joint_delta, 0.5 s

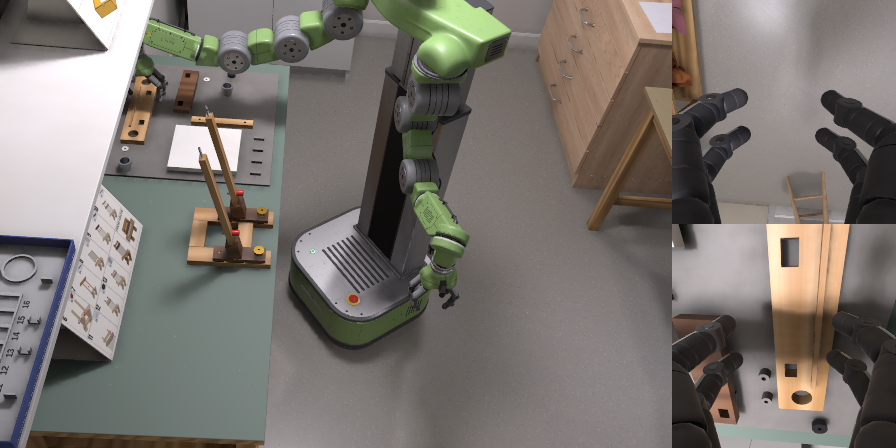R joints 33 55 4 52 113 156 115, 564 -511 76, -7 5 -100, 81 -57 -9, 78, tips 18 -47 147, 18 47 147, -18 47 147, -18 -47 147. L joints 63 -31 71 72 120 147 30, 241 502 -12, 0 0 -100, -88 47 0, 59, tips 19 38 146, 18 -38 146, -18 -38 146, -18 38 146. Torso joints 622. Base. Camera 1225 1184 1579, -44 -49 -76, -81 57 10

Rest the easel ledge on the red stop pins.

R502577391438665289663501t500499500i500500500m500500500r500500500 L500500500500500500500501t500500500i500499500m500500500r500501500 B500500500
